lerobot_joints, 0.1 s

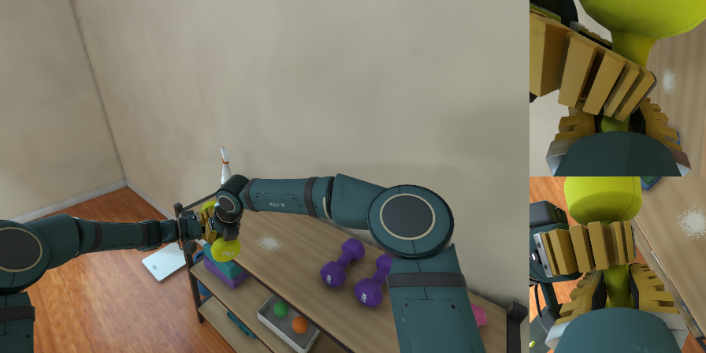R joints -1 50 40 85 121 -49 40, 634 91 214, 35 29 -89, 38 -91 -15, 28. L joints 18 45 13 89 73 56 -52, 680 94 219, 37 -92 -11, 9 16 -98, 22. Torso joints 110. Camera 102 -5 676, 88 -5 -47, -6 -100 0
{"right_j1.pos": -1.2, "right_j2.pos": 50.0, "right_j3.pos": 40.4, "right_j4.pos": 85.2, "right_j5.pos": 121.5, "right_j6.pos": -48.6, "right_j7.pos": 40.2, "right_grip.pos": 32, "left_j1.pos": 18.0, "left_j2.pos": 45.5, "left_j3.pos": 13.0, "left_j4.pos": 88.6, "left_j5.pos": 73.4, "left_j6.pos": 56.1, "left_j7.pos": -52.4, "left_grip.pos": 25, "t1.pos": 110.1}

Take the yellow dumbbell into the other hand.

{"right_j1.pos": -0.9, "right_j2.pos": 49.7, "right_j3.pos": 40.6, "right_j4.pos": 85.3, "right_j5.pos": 121.6, "right_j6.pos": -48.8, "right_j7.pos": 40.0, "right_grip.pos": 51, "left_j1.pos": 18.2, "left_j2.pos": 45.3, "left_j3.pos": 13.0, "left_j4.pos": 88.8, "left_j5.pos": 73.2, "left_j6.pos": 56.2, "left_j7.pos": -52.7, "left_grip.pos": 0, "t1.pos": 110.4}
